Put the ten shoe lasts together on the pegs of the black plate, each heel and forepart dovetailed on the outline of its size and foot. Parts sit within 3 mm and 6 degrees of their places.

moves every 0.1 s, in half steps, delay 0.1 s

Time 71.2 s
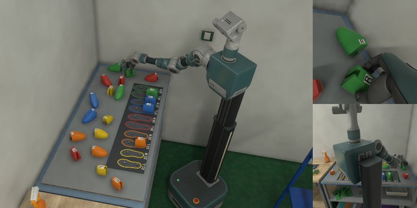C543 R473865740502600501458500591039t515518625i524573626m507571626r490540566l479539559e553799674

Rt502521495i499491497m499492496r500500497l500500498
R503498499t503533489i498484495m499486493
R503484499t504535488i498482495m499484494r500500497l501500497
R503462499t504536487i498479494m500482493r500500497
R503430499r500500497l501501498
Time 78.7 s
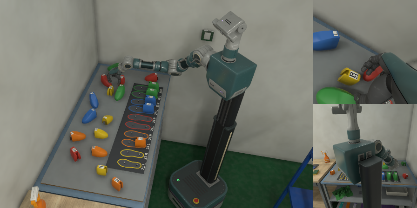C543 R446850684503600501406502534050t515515624i524579626m506579625r490540566l478539560e553802670

R470516493499482502500
R489510496
R500502500
hold
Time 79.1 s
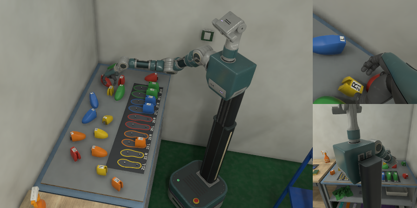C543 R440853683503600501403502523050t515515624i524579626m506579625r490540566l478539560e546798669

hold
R503498497
hold
R505510498500498500500
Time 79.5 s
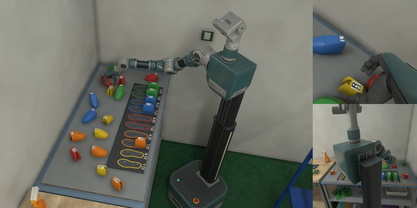C543 R440853683502600501403502523050t515515624i524579626m506579625r490540566l478539560e546798669

R507532498502498501500
R508550496502498501500
R507558498
R504552499t500506500i500494500m500494500
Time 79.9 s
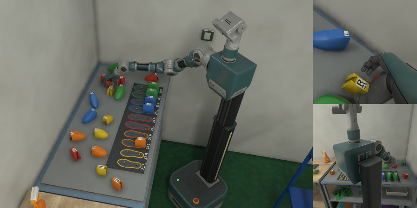C543 R441861683502600502402502521050t515515624i524579626m506579625r490540566l478539560e545800667

R503536499t500511500i500489500m500489500
R505520498t500512500i500487500m500488500
Rt500511500i500487500m500488500
Rt501505499i499497499m500498499
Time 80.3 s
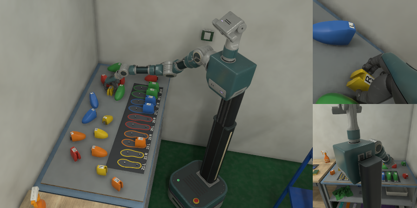C543 R441868683502600502402502521033t515522625i524570626m506570626r490540566l478539560e544801664

Rt502519495i498492497m500493496r500500498l501500498
R504502499t504532488i498487494m500488493r500500497
R504490499t504534487i498483494m499485493l501500497
R504472499t504534487i498480494m499482493r500500497
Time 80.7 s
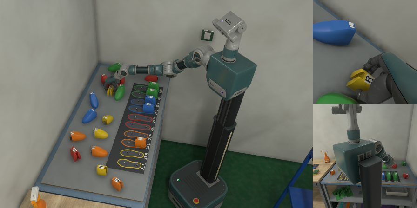C543 R441868683502600502402502521031t515524624i524570625m507570625r490540564l479539558e544801664

R502444501r500500497l500500497
R503412499r500500497
R518404504500506500500r500500497l500500498
R540416513500518500500r500500497l500501498
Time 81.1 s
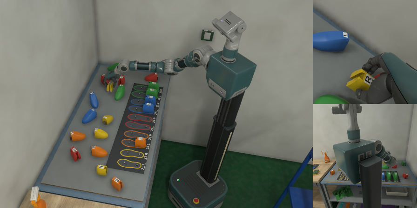C543 R441854683502600502402501522030t515524624i524569625m506569625r490540561l479539555e546800668

R560444518498528499500
R568468523498534499500r500501498l500501498
R571484526500536500500
R572494524500536500500
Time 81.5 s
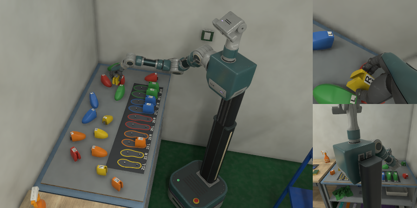C543 R453844687502600501409501543030t515524624i524569625m506569625r491540558l479541552e557801673

R572498524500536500500r499501499l500501499e549518499
R572500524500536500500
R571500526501536498500
R570500525501536498500m500484494r500502499
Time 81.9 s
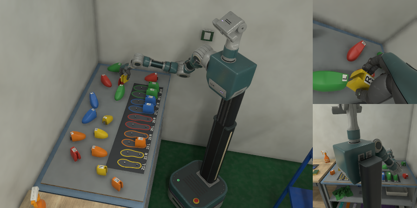C543 R469843693501600501424500565030t515524624i524569625m506569625r490541557l478542551e569806672

R570500525500536500500
R570500523500536500500
R570500523501536498500
R570500525501536498500e531510490
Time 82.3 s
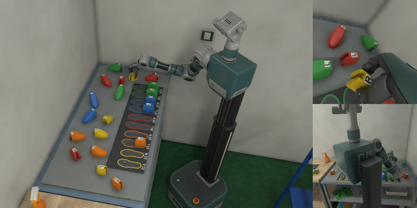C543 R484843698501600501445500584030t515524624i524569625m507569625r490543556l478542551e578810669

R570500525499536497500e531508490
R570498525501536498500e528508487
R570498525500536500500e527508484
R570500525500536500500e526508486
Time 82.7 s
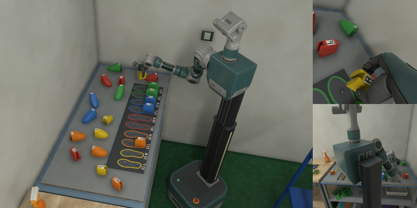C543 R499843704502600501470500595030t515524624i524569625m507569625r490543556l478542551e586813666

R570500525501536498500
R570500525501536498500
R570502525501536498500
R570504525501536498500
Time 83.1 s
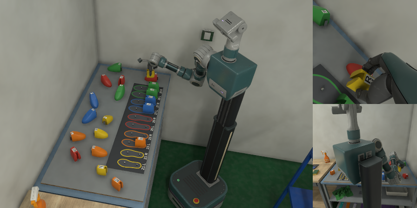C543 R515843710502600500497500600030t515524624i524569625m507569625r490543556l478542551e592815662

R560510522500530500500
R545516516500522500500
R527514508501514498500e507500498
R510506502
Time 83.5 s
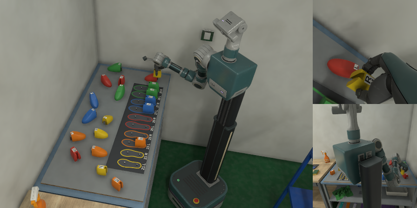C543 R526846714502600500517500598030t515524624i524569625m507569625r490543556l478542551e596816658

hold
hold
hold
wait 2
Rt505534487m498483494 B502502500
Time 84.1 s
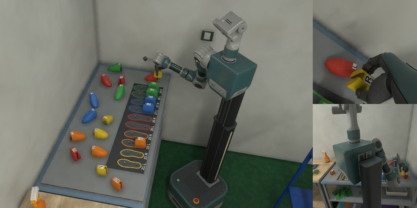C543 R527846715503600500518499598030t515524624i524569625m507569625r490543556l478542551e597816658

B507507500
B512512500
B517516500
B521520500
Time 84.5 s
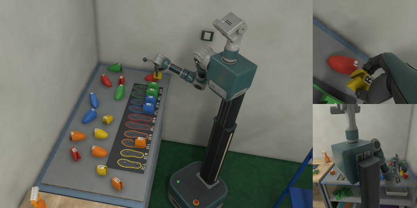C543 R526846710503600500518499598030t516524624i524569625m506568625r490543556l478542551e597816654

B525525500
B529529500
B533532500
B536535500
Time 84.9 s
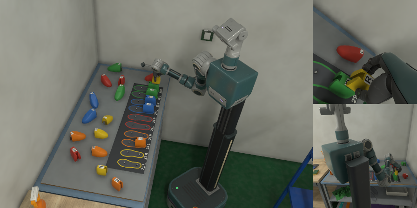C543 R523846694503600500518499598030t516524624i524569625m506568625r490543556l478542551e594816640

B539539500
B543542500
B545544500
B547546500
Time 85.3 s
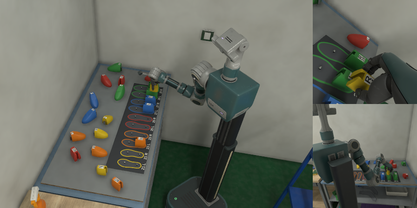C543 R519846669503600500518499598030t516524624i524569625m506568625r490543556l478542551e590816616

B549548500
B551550500
Rt503535487 B551550501
B551551501
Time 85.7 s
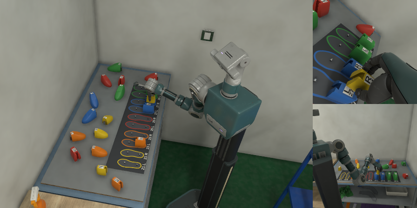C543 R513846639503600500518499598030t516524624i524569625m506568625r490543556l478542551e584816587

B552551500
B552550500
B551549500
B549548500
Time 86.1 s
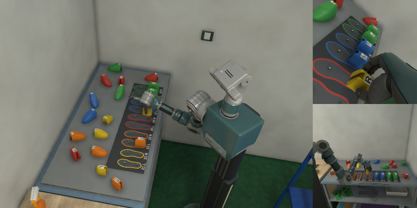C543 R508846608503600500518499598030t516524624i524569625m506568625r490543556l478542551e579816555

B547547500
B545545500
B543542500
B540539500
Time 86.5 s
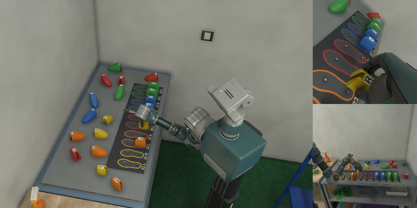C543 R503846579503600500518499598030t516524624i524569625m506568625r490543556l478542551e574816526

B537536500
B534533500
B530529500
B526526500
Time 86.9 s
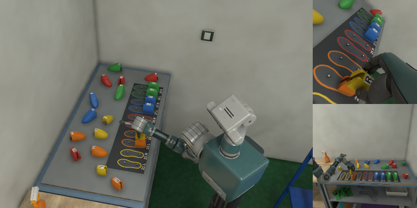C543 R499846558503600500518499598030t516524624i524569625m506568625r490543556l478542551e569816504

Rt502535487i498481495 B522521500
B517517500
B512512500
B508508500
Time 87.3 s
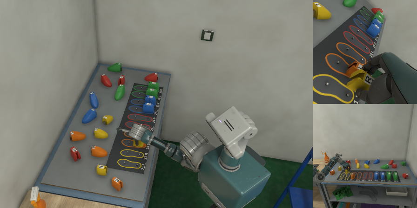C543 R496846545503600501518499598030t514524624i524569626m506569626r490543556l478542551e567816490

hold
hold
hold
R506518496500502500500
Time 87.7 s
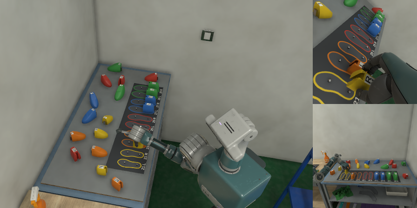C543 R496846544503600500518499598030t514524624i524569626m506569626r490543556l478542551e566816487

R508536490500504500500
R506544489
R502544494
R501546498
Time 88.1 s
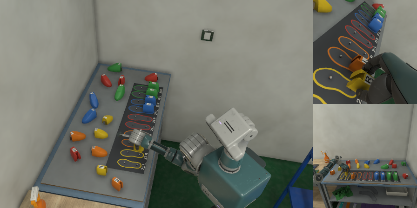C543 R497854543503600500520499598030t514524624i524569626m506569626r490543556l478542551e567817484

R501544498
R501532498
R501518498t505535487m500483493
R501512498
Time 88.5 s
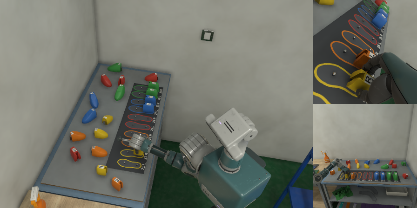C543 R497862543503600500520499598030t514524624i524569626m506569626r490543556l478542551e567818482

R501512498
R501512498
R501508498e500498506
hold
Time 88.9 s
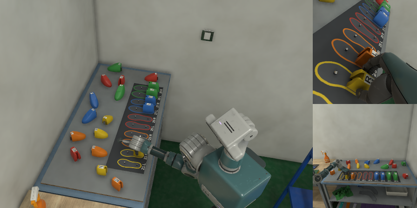C543 R497865543503600500520499598030t515524624i524569626m506569626r490543556l478542551e567819481

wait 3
Rt503527491i498486496m499487495
R501498498t501509498i499495499m500495499
R501496498t500499500i500501500m500501500
R501492498t500499500
R501470498t500499500i500502500m500502500
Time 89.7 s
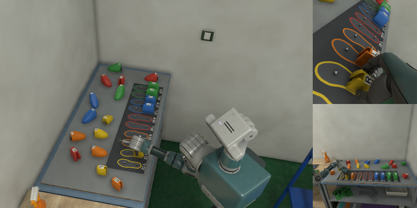C543 R497865543503600500520499598034t514521624i524570626m506570626r490543556l478542551e568818482

R497446497t500499500i500502500m500502500
R485432488t500495500i500505500m500505500r500499501l500499501
R470430476t500498500i500503500m500503500r500497503l500498504
R448446462500498500500t501494500i500507500m500507500r500498506l500499503e453500513
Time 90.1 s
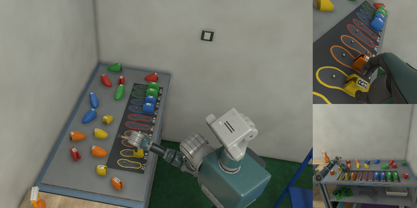C543 R495853541503600500520499598040t514519624i524574626m506573626r490542557l478541552e566818483

R429468451l501499505e440502506
R422488444500498500500m500505499r500500503l501499504e431504496
R423496442t500498500r500500502l501499504e429504489
R422498444i499501500r500500502l500500502e428502487
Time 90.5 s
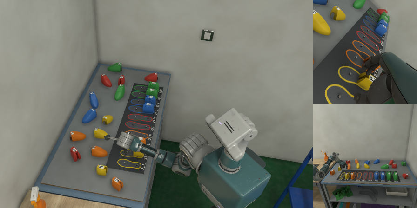C543 R480848531502600501519499598050t515514624i524579626m506579625r490540562l479539557e555818484

R422498444500498500500r500500502l500500502e427498484
R422500444r500500502e428496480
R422500444499498502500r500500502e427494478
R422502446499498502500e428490476
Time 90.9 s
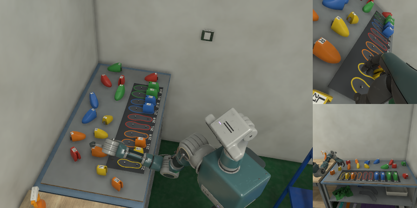C543 R462848519503600501518499598051t515514624i523580626m506580625r490540565l478539560e539818480

R427508448e433488473
R445514459
R465520472
R485512488
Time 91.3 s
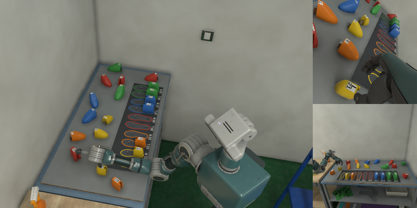C543 R447851509503600501517499599051t515514624i523580626m506580625r490540566l478539560e525816475

R499502497499498502500
hold
hold
hold
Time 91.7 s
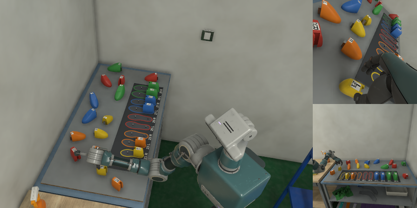C543 R446852509502600501516499599051t515514624i523580626m506580625r490540566l478539560e524816474

hold
hold
R505500498
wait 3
R503522499
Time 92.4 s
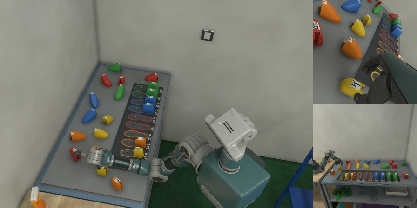C543 R446852509502600501516499599051t515514624i523580626m506580625r490540566l478539560e524816474

R504544499
R505556498
R503556499t500503500i500497499m500498500
R503544499t500509500i500491499m500492500
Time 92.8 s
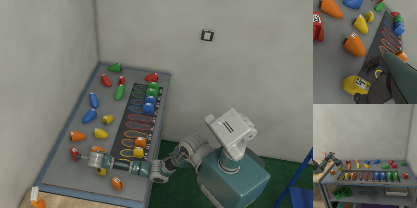C543 R447860508502600500516499599051t515514624i523580626m506580625r490540566l478539560e525817472

R503528499t500512500i500488500m500488500
R503512499t500511500i500489500m500489500
Rt500511500i500489500m500488500
R504500499t500506498i500498499m500498499
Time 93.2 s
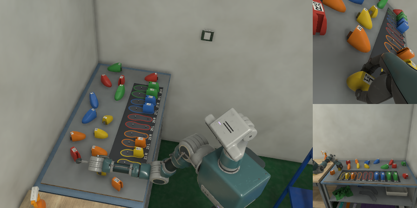C543 R447867508502600501516499599033t515522625i524570626m507571625r490540566l478539560e525818471

Rt502520494i499494498m499493497r500500498l501500498
R504498499t503534488i498488496m499488494r500500497l501500497
R502482501t503534487i498485495m499485494
R502460501t503535487i498482494m499482493r500500497l501500497
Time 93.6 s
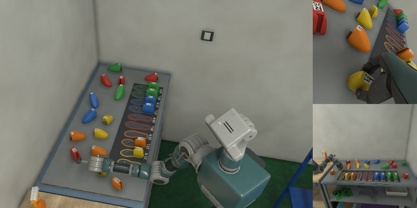C543 R447867508502600501516499599031t515524624i524569625m506570625r490540564l479539558e525818471

R503426499t503534487i498481494r500500497e492492516
R504404499500498500500l501500498e492490523
R509414503500484500500r500500497l500500498
R516440504500472500500
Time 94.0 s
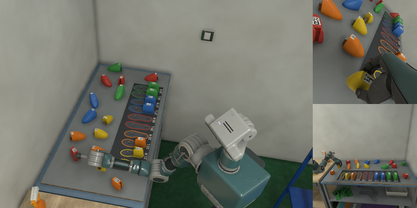C543 R447853508502600501515499599030t515525624i524569625m505570625r490540561l480539555e525817474

R519462505502466501500r500501497l500500498
R519476505501464503500
R521486506500462500500
R520490503500462500500r499501499l500501499
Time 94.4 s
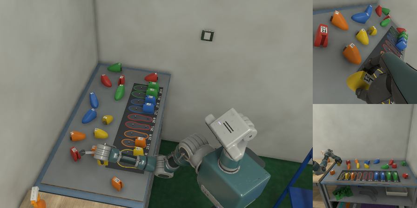C543 R450844509501600501491499600030t515525624i524569625m505570625r490541558l479539553e533817480

R520494503499464502500
R519494505499464502500
R521496506500464500500r500501499l500501499e546490536
R522496504500464500500e548486537
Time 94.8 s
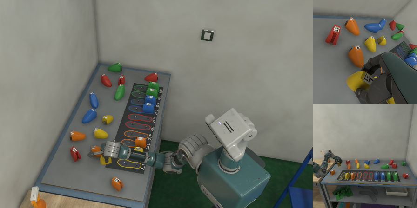C543 R454843511501600501464499593030t515525624i524569625m505570625r490541557l479540552e543817486

R520498503499464502500e548486532
R520498503499464502500
R520498503502464501500
R520498503502464501500
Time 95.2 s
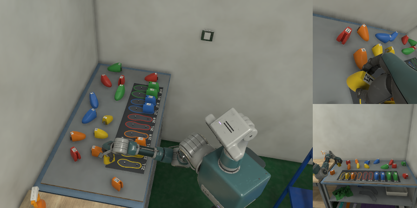C543 R458843512501600501440500580030t515525624i524569625m505570625r490542556l478541551e554814493

R520500503499464502500
R520498503499464502500
R520498503500464500500
R521498501500464500500
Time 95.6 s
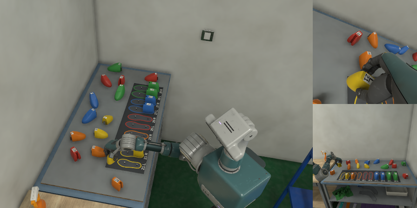C543 R462842513500600501420499560030t515525624i524569625m505570625r490542556l478541551e564809499

R521498501499464502500
R522498504499464502500
R522500504500464500500t502534487m500482493r500501499l500501500
R520500503500464500500
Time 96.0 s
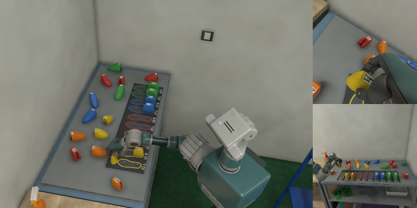C543 R466842514500600501407499536030t515525624i524569625m505570625r490542556l478541551e572802506

R520500503500464500500
R521498501500464500500
R521498501500464500500e513466524
R520498503500464500500e509484510
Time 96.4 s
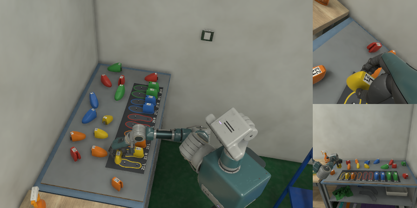C543 R470842515500600500400500509030t515525624i524569625m506570625r490543556l478542551e577793513

R520500503500464500500e506496502
R520500503500464500500e503500499
R519498505500464500500e499506496
R520498503500464500500e496508494
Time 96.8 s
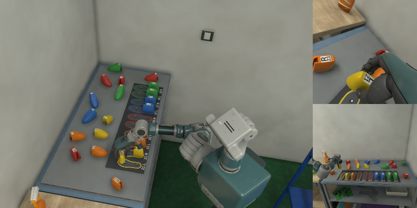C543 R475842516500600500402500481030t515525624i524569625m506570625r490543556l478542551e580791514

R520498503500464500500e495498502
R520498503502462501500e492490510
R520500503502462501500e489498507
R522500504501464498500e485510499
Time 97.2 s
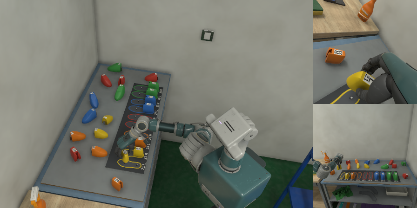C543 R479842517500600500411500455030t515525624i524569625m506570625r490543556l478542551e579791514

R520500503501464498500
R520500503500464500500
R519500505500464500500
R519500505500464500500
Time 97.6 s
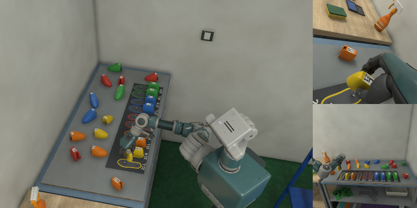C543 R484842518500600499426500432030t515525624i524569625m506570625r490543556l478542551e577791514

R519500505503464499500
R519502505503462499500
R519506505500462500500
R519508505500464500500
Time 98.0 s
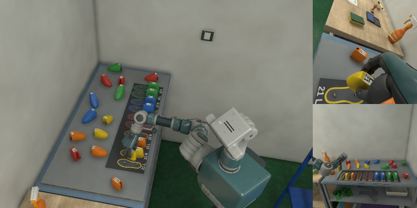C543 R488843520501600500448500414030t515525624i524569625m506570625r490543556l478542551e574788518

R520512503501464498500
R520520503501464498500
R518542504501470498500
R514562503502476501500
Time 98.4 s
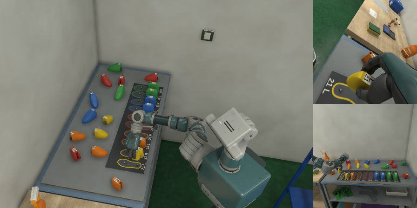C543 R493846522501600500474500404030t515525624i524569625m506570625r490543556l478542551e570786520

R506564500502486501500
R503552499
R501528496
R501508496
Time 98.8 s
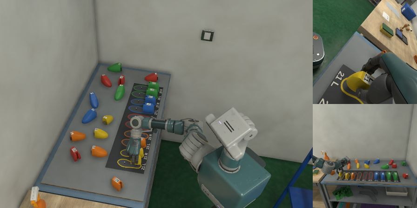C543 R495859523502600500485501401030t515525624i524569625m506570625r490543556l478542551e566789518

hold
hold
R499498497
hold
R497498497
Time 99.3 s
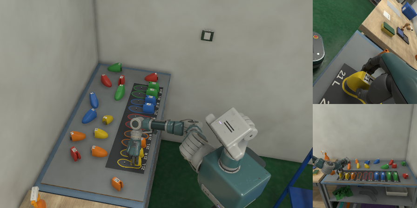C543 R495860522502600501485501401030t515525624i524569625m506570625r490543556l478542551e566790518

R497498497
hold
R499498496
hold
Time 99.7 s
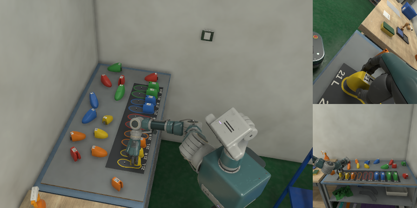C543 R494860522502600501485501401030t515525624i524569625m506570625r490543556l478542551e566790518

hold
R500504500500496500500
R501508503499494502500
R502510501
